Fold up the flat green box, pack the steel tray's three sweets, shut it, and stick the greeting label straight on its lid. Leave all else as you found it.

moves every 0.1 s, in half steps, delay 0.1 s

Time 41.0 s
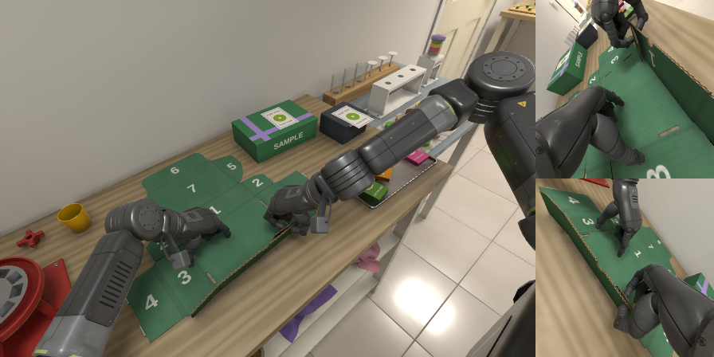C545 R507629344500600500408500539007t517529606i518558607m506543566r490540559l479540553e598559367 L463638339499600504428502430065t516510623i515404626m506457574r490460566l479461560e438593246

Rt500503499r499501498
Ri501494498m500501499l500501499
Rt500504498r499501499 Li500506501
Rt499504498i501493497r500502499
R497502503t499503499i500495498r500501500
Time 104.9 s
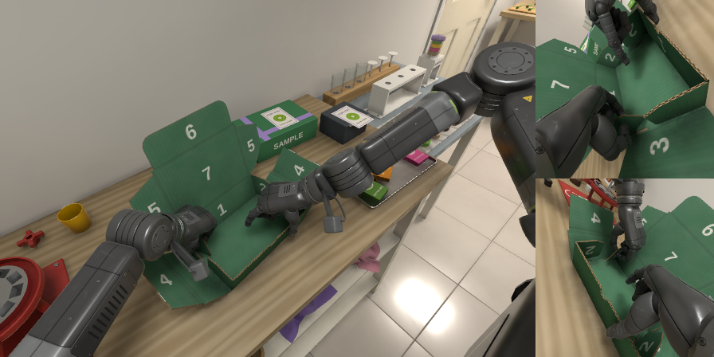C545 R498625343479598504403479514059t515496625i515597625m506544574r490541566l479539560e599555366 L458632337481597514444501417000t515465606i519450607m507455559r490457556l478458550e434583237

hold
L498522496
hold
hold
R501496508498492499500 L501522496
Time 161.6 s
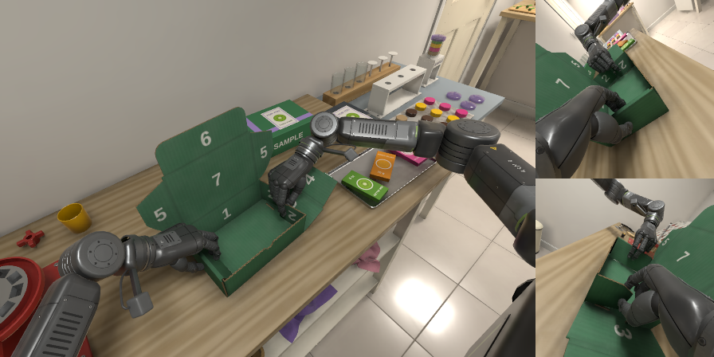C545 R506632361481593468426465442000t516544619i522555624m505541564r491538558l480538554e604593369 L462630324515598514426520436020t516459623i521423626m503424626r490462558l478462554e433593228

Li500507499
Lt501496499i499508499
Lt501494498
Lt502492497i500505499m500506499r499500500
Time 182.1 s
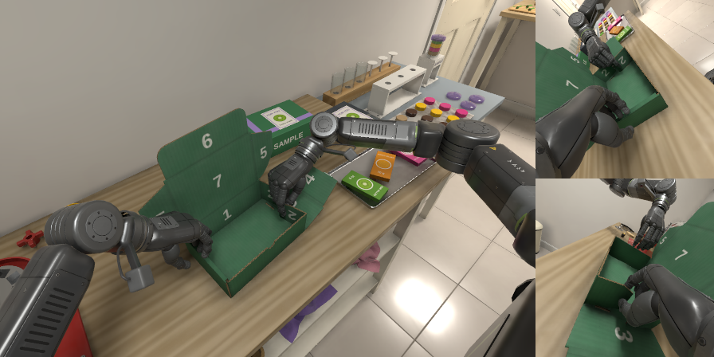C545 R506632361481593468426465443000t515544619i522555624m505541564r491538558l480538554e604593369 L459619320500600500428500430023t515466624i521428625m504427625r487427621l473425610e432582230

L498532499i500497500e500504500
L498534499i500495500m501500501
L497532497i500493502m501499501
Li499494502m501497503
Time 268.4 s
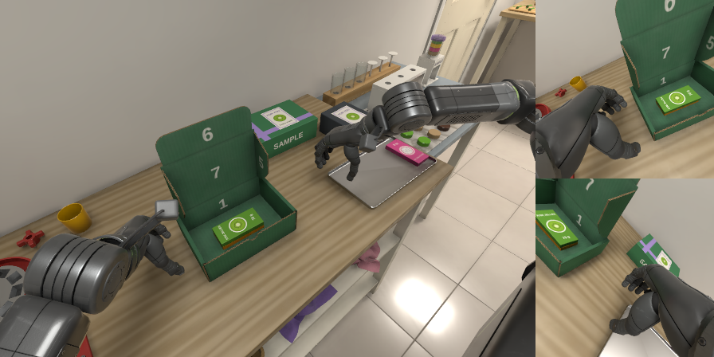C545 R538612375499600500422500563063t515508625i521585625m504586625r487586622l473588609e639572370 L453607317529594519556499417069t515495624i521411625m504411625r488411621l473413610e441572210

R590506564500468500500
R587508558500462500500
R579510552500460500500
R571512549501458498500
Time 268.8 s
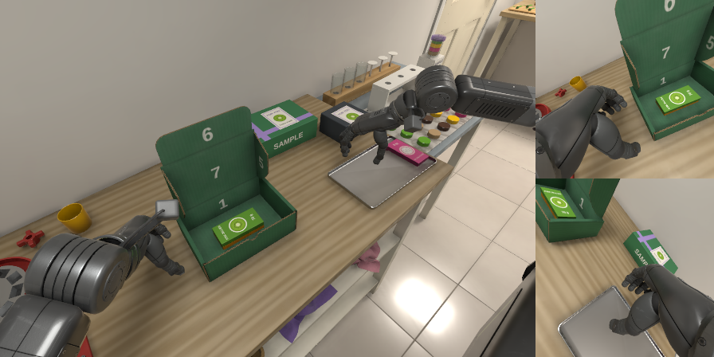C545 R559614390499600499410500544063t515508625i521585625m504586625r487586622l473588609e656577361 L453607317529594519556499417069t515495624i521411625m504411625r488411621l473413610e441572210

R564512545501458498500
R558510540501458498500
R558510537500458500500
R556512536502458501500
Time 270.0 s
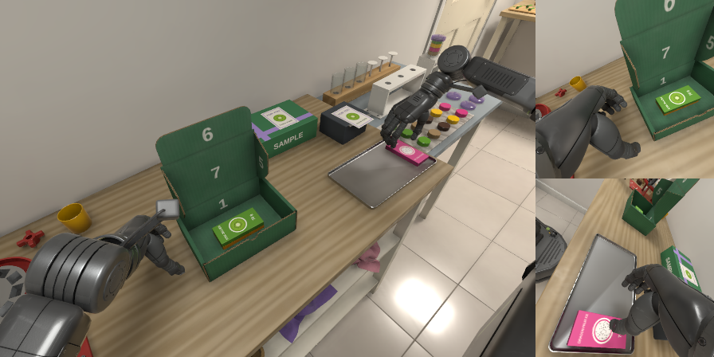C545 R596622415500600500409499459063t515508625i521585625m504586625r487586622l473588609e654578362 L453607318529594519556499417069t515495624i521411625m504411625r488411621l473413610e441572210

R544508528500466500500
R523504513
hold
hold
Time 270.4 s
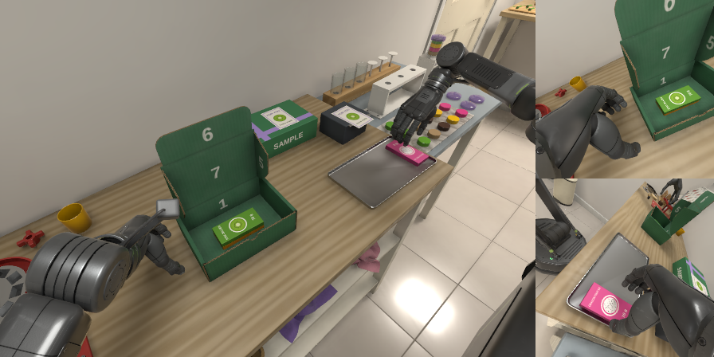C545 R604624422499600499420499440063t515508625i521585625m504586625r487586622l473588609e645579367 L453607318529594519556499417069t515495624i521411625m504411625r488411621l473413610e441572210

R500496497501500498500
R500502497m500499500l500499500
R497532497t500503500i500498500
R497560495t500501500i499500500
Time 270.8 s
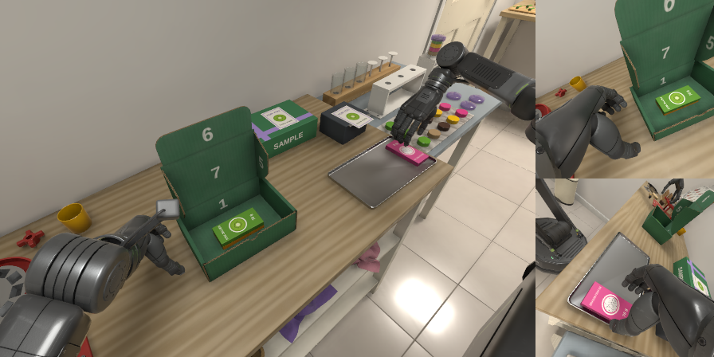C545 R605624421500600500420500440063t515508625i521585625m504586625r487586622l473588609e645579367 L453607317529594519556499417069t515495624i521411625m504411625r488411621l473413610e441572210

R497558495
R497534495i500501500
R494512492
R490502490
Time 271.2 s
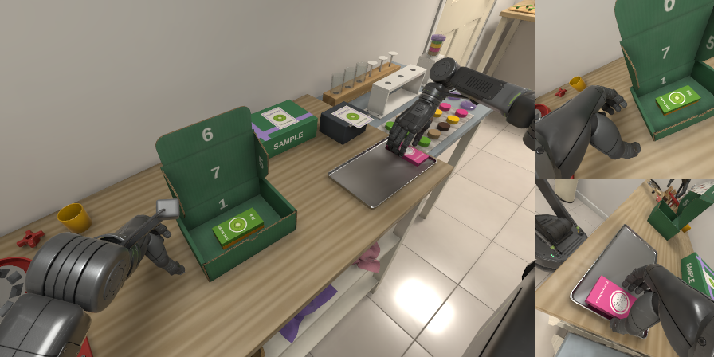C545 R604635421500600499420500440061t515509625i520585625m504585625r487586622l473587609e646582367 L453607318529594519556499417069t515495624i521411625m504411625r488411621l473413610e441572210

R490502490
R490506490
R492506491
R494508492
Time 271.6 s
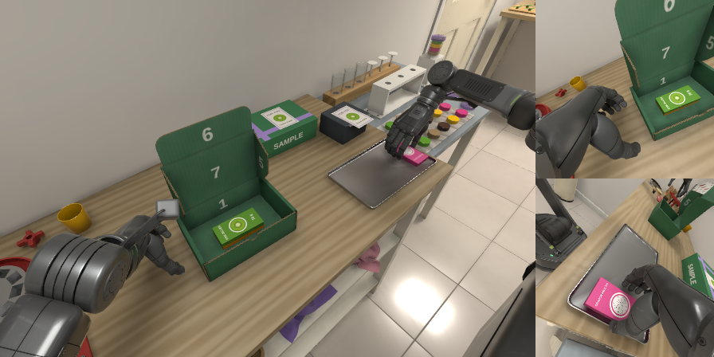C545 R602636420500600500420500440064t514506625i521585625m504585625r487586622l473587609e647582367 L453607317529594519556499417069t515495624i521411625m504411625r488411621l473413610e441572210

Rt501506500
Rt502508500
Rt502510500
Rt502511500
Rt502512500
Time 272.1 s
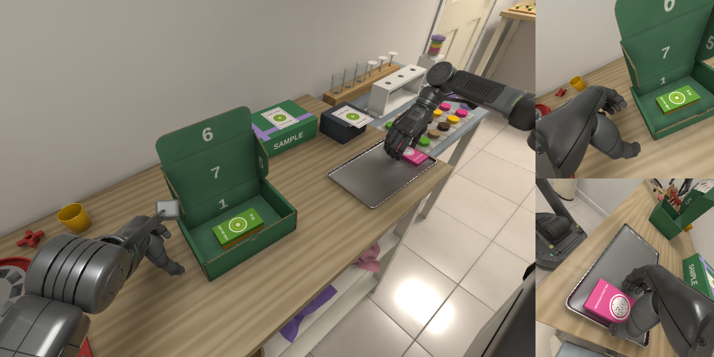C545 R602636419501600501420501440068t514503624i521585625m504585625r487586622l473587609e647582367 L453607317529594519556499417069t515495624i521411625m504411625r488411621l473413610e441572210

R500502497t502512500
R501496498t503513500
R500494497t503512500
R494494495
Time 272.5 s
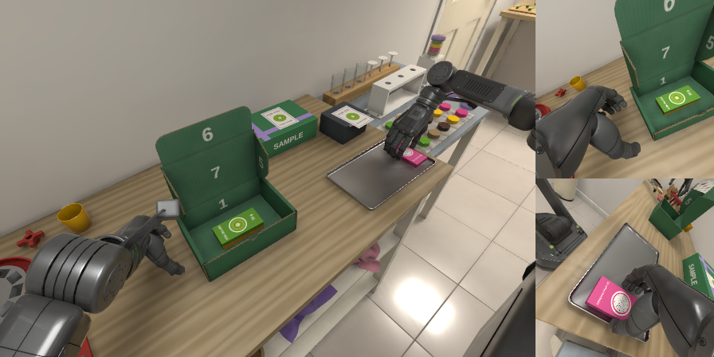C545 R602636419501600500420501440060t515510624i521585625m504585625r487586622l473587609e647582367 L453607318529594519556499417069t515495624i521411625m504411625r488411621l473413610e441572210

R490496490t501507501
R489498488t500505501
R489502488
R491506492t500504500
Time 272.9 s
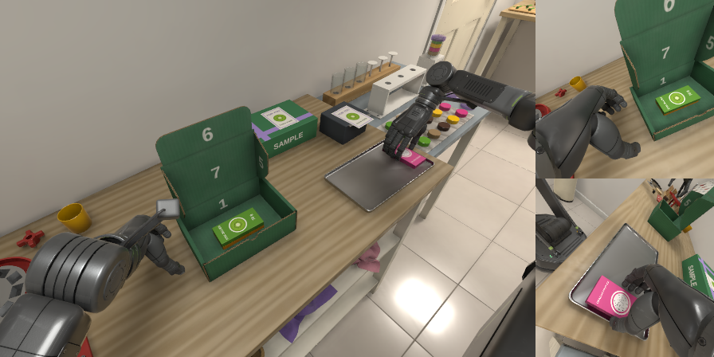C545 R600636418500600500420500440059t516511625i521585625m504585625r487586622l473587609e648582366 L453607317529594519556499417069t515495624i521411625m504411625r488411621l473413610e441572210

R494508495t500504500
hold
R498508496t499505500
Rt499505500
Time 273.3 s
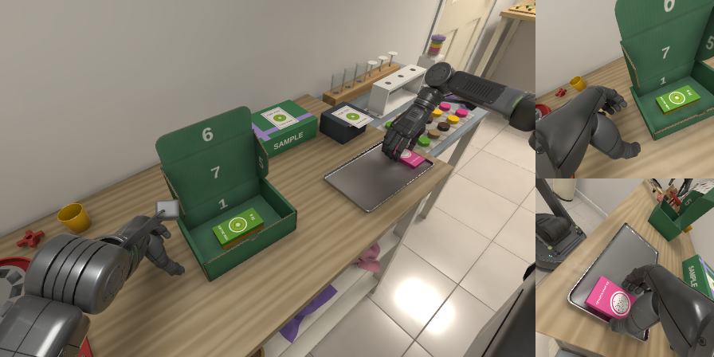C545 R599636417500600501420501440061t516509625i521585625m504585625r487586622l473587609e648582366 L453607317529594519556500417069t515495624i521411625m504411625r488411621l473413610e441572210

hold
R500506500
R507506504
R515506510
R521506512t499503499e492496504
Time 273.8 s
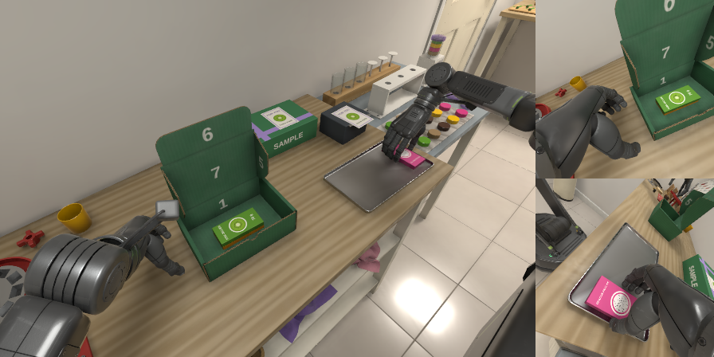C545 R600636418501600501420501440060t516510625i521585625m504585625r487586622l473587609e648582366 L453607317529594519556499417069t515495624i521411625m504411625r488411621l473413610e441572210

R521506512
R518504510t499495500
R509498505t499494500
R503488500t500495501i500499500
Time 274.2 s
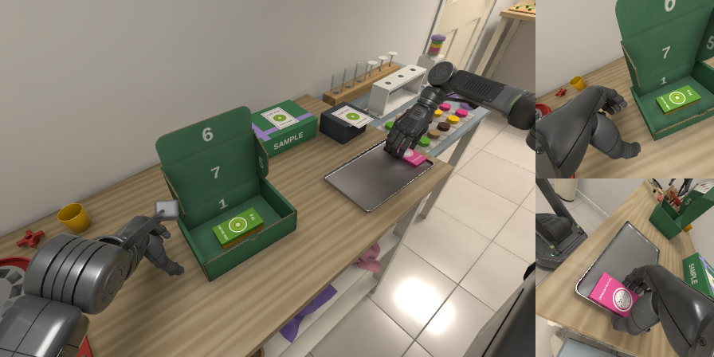C545 R603637420500600500420500440057t515514624i521586625m504586625r487586622l473587609e646582367 L453607317529594519556499417069t515495624i521411625m504411625r488411621l473413610e441572210

R500484497
hold
R500492497
hold
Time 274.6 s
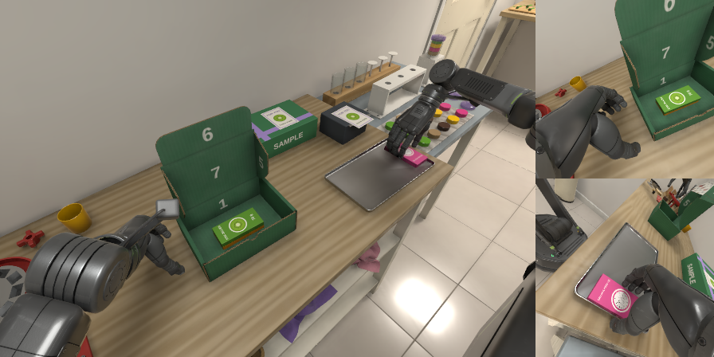C545 R604635420500600500420500440062t515509625i521585625m504585625r487586622l473587609e646581367 L453607318529594519556499417069t515495624i521411625m504411625r488411621l473413610e441572210

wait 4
R498496496
hold
R498496496
hold
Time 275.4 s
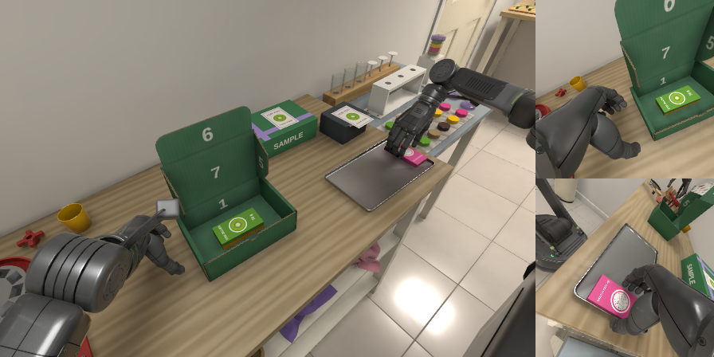C545 R603635420500600500420500440062t515509625i521585625m504585625r487586622l473587609e647581367 L453607318529594519556499417069t515495624i521411625m504411625r488411621l473413610e441572210

hold
hold
R497498495
R491500492
R488500490
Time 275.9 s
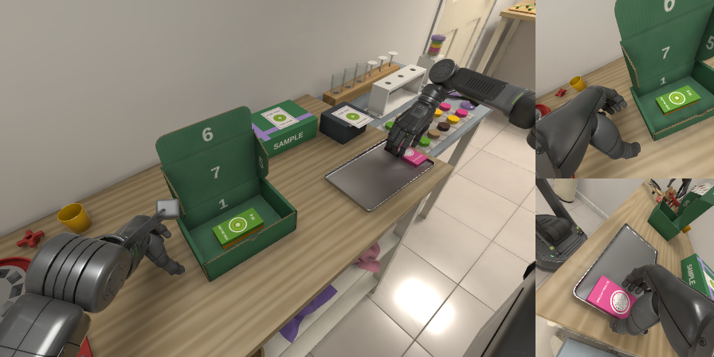C545 R603635420500600500420500440062t515509625i521585625m504585625r487586622l473587609e647581367 L453607318529594519556499417069t515495624i521411625m504411625r488411621l473413610e441572210

R488498490
R489498488
R489498488
R488498490
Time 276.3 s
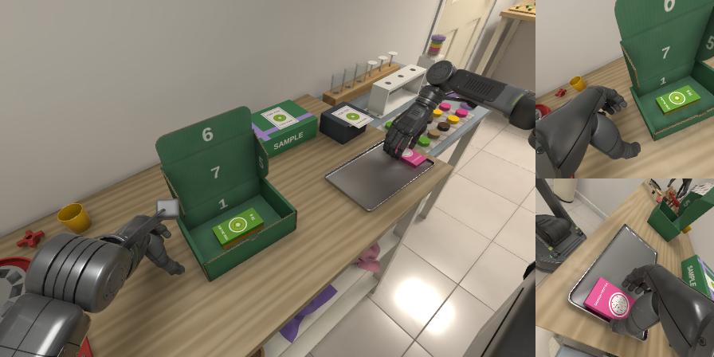C545 R601635418500600500420500440062t515508625i521585625m504585625r487586622l473587609e647581366 L453607318529594519556499417069t515495624i521411625m504411625r488411621l473413610e441572210

R489498491t501500499
hold
hold
hold
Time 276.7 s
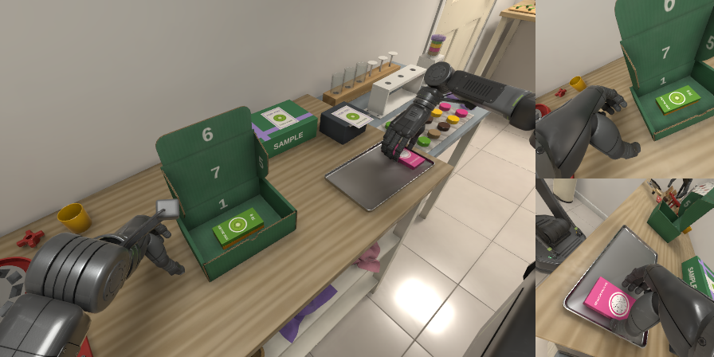C545 R599635417500600500420500440062t515508624i521585625m504585625r487586622l473587609e648582366 L453607318529594519556499417069t515495624i521411625m504411625r488411621l473413610e441572210

R498500496
R497504495t500500501
R497506495
R498506496
hold
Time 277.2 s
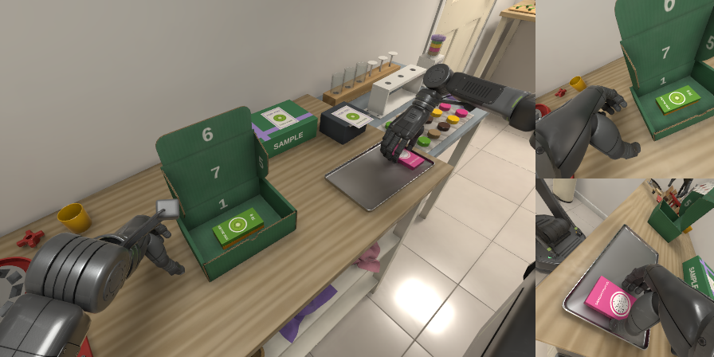C545 R598637416500600500420500440063t515508625i521585625m504585625r487586622l473587609e648582366 L453607318529594519556499417069t515495624i521411625m504411625r488411621l473413610e441572210

hold
hold
Rt500504500i500495500m500495500r500495500l500496500
hold
Ri500495500m500495500r500495500l500496500
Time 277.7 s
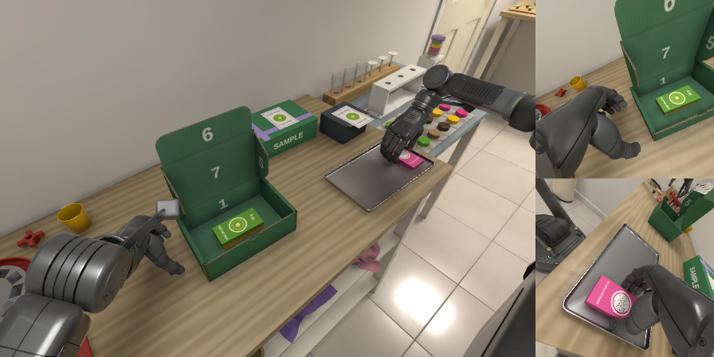C545 R598637416500600500420500440061t515509625i521584625m504584625r487585622l473586610e648582366 L453607318529594519556499417069t515495624i521411625m504411625r488411621l473413610e441572210

Rt500503500i500495500m500495500r500495500l500496500
Rt499504500i500495500m500495500r500495500l500496500
Rt499499500i500499500m501500500r500495500l500496500
Rt500505500i500499500m500500499r500495500l500496500
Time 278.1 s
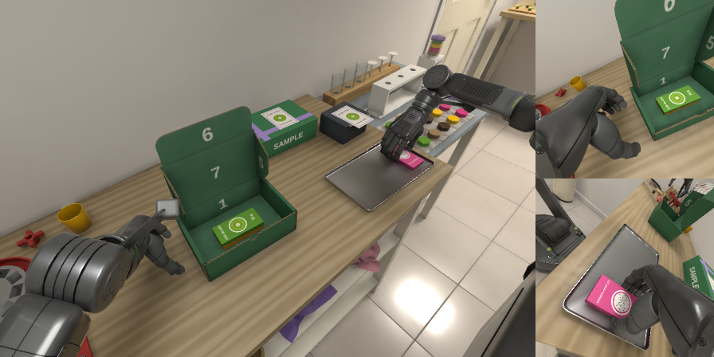C545 R598637416500600500420500440052t515511625i521578625m504578626r487578622l473580609e648582366 L453607318529594519556499417069t515495624i521411625m504411625r488411621l473413610e441572210

Rt501511499i500497500m500499499r500499500
Rt501514498i500494499m500497499r500498499
Rt500513498r501497499
R500480497t499513499i500491499m500494500l500497500
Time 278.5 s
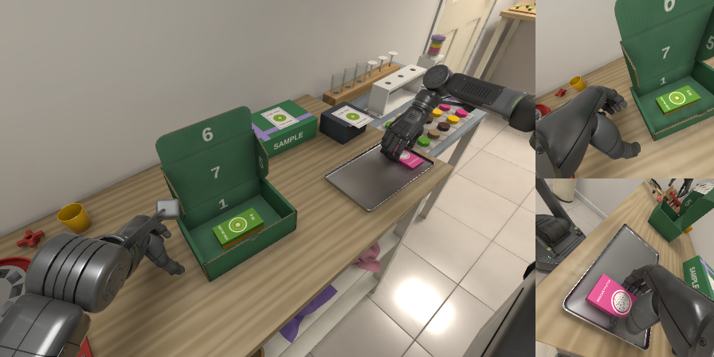C545 R598637416500600500420500440051t516513624i521578625m504578625r487578622l473577609e648582366 L453607318529594519556499417069t515495624i521411625m504411625r488411621l473413610e441572210

R498448496500502500500
R486430489500510500500r500497500
R469436477500524500500t499515498i500493499m500496499
R459454468500534500500
